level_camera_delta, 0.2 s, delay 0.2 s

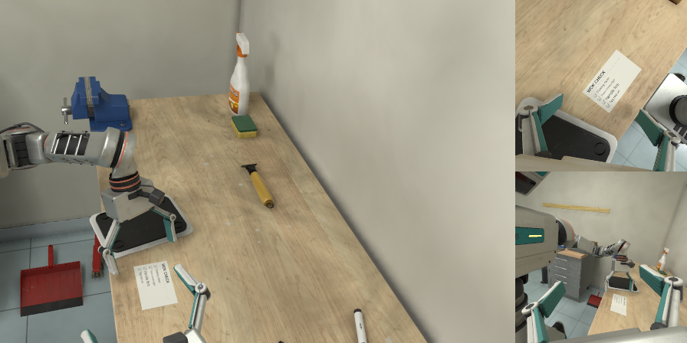R -126 603 485, -56 7 82, 76 -35 55, 144. L -178 844 806, 22 95 -21, -70 0 -72, 144. Camera 1753, 5 58 81, 100 -9 0

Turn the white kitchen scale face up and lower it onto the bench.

R500500500 L493501508500512500500
